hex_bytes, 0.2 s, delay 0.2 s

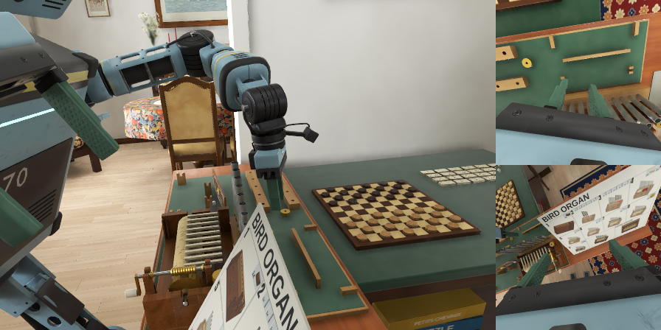R -144 88 227, 50 86 7, -5 11 -99, 110. L 48 318 620, 11 99 -3, -23 0 -97, 40. Base. Camera 453, -2 36 93, 100 5 0

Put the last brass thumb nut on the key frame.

8008008008008008000008275F592781B7966A5A3D800800800
